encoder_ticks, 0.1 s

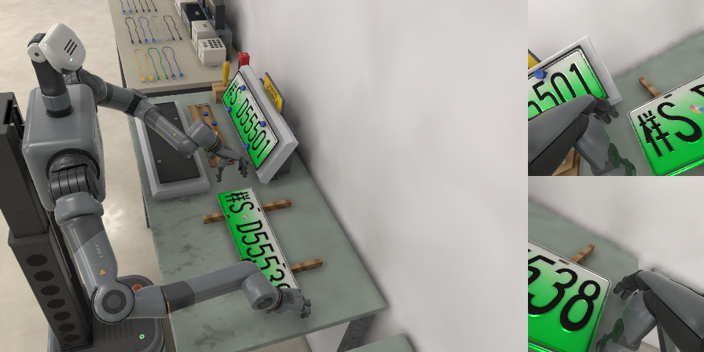R joints 8 60 -13 90 60 -49 16, 587 -460 33, 1 17 -99, 100 -6 0, 80, tips 17 -2 124, 28 95 125, 6 95 125, -17 95 121. L joints 32 42 -54 116 18 -79 80, 550 69 81, 1 -16 -99, -99 -15 2, 80, tips 17 2 123, 28 -95 124, 6 -95 124, -17 -95 121. Torso joints 720. Base. Camera 233 -1063 1209, 27 68 -69, 95 -28 9
2136,2727,1905,3077,2730,1494,2226,80,17,-2,124,28,95,125,6,95,125,-17,95,121,2413,2527,1435,3373,2248,1152,2959,80,17,2,123,28,-95,124,6,-95,124,-17,-95,121,720,0,0,2048

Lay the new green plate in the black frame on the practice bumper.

2136,2727,1906,3077,2731,1493,2226,81,17,-2,124,28,95,125,6,95,125,-16,95,121,2410,2514,1419,3337,2227,1184,2963,80,17,2,123,28,-95,125,6,-95,125,-17,-95,121,719,0,0,2048
